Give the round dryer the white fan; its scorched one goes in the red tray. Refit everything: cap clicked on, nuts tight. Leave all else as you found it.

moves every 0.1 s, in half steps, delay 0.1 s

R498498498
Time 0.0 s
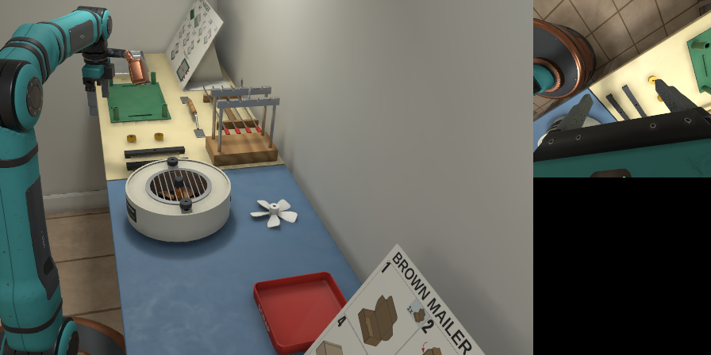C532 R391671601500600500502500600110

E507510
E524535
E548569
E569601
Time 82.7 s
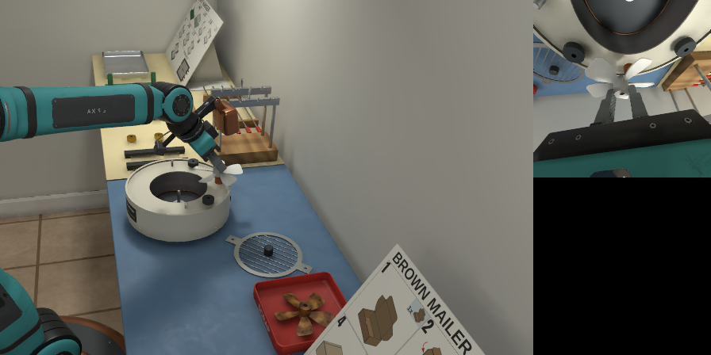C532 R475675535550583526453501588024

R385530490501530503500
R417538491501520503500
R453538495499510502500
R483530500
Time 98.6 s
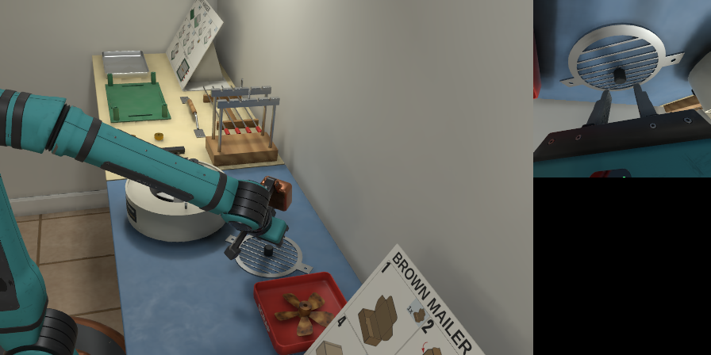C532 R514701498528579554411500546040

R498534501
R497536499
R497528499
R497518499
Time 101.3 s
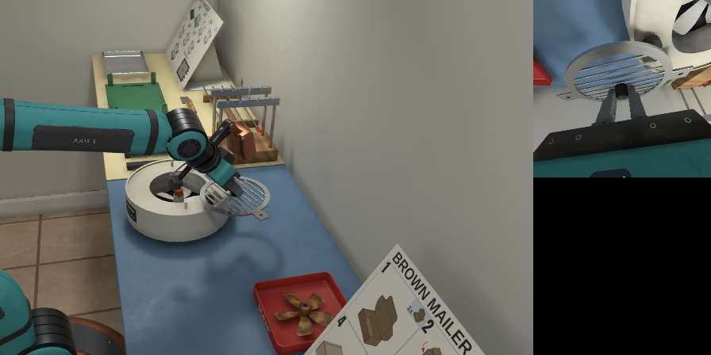C532 R488675514550579536441501580021

R407498555502526501500
R411500553502526501500
R413502552502526501500
R416504551502526501500
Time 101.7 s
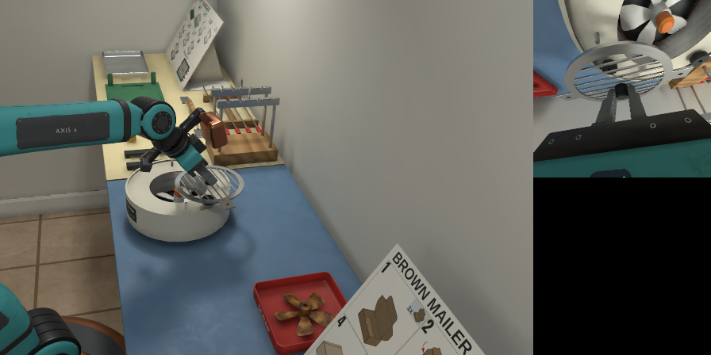C532 R473675523555579528454500589021

R418508550500526500500
R422516547500524500500
R429526544499520502500
R447528531
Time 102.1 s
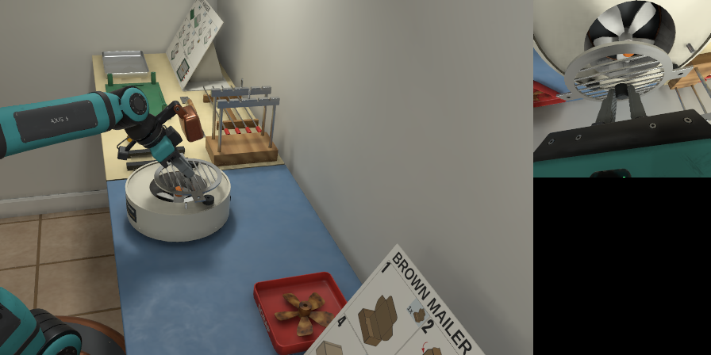C532 R460677531558579520467500594021

R470522519
hold
hold
hold
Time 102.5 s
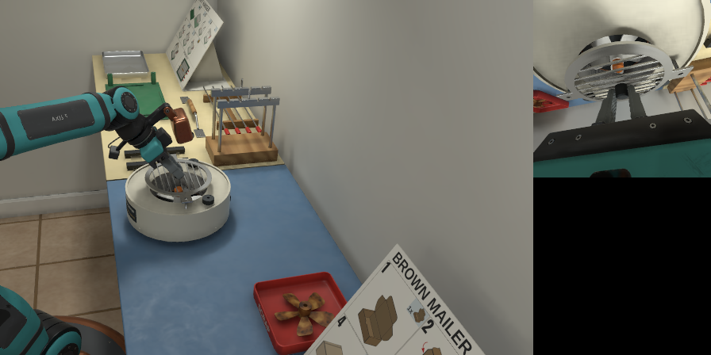C532 R457680533558579519469500595021

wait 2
R498500499
R498502499
R498504499
R498506499
R497508501
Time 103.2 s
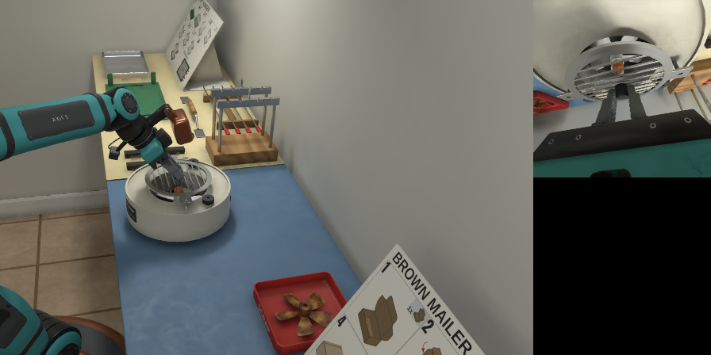C532 R457681533558579519469500595021

R497510501
R497510501
R498510499
R498510499
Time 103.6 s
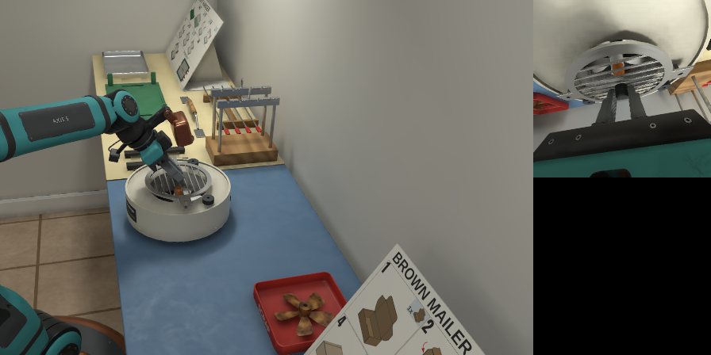C532 R457683533558579519469500595021

R500510500
R499510502
R499510502
R497510501
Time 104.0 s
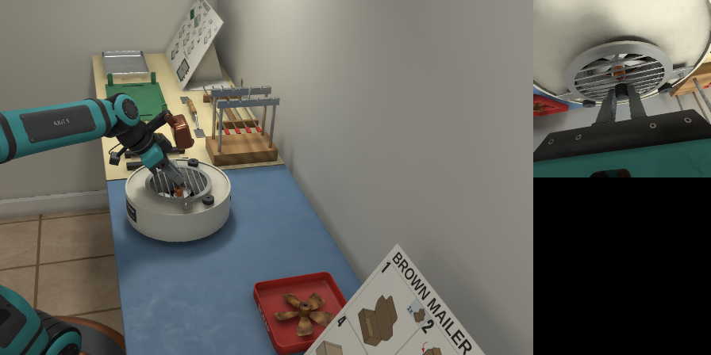C532 R457685533558579519469500595021

R498510499
hold
hold
hold
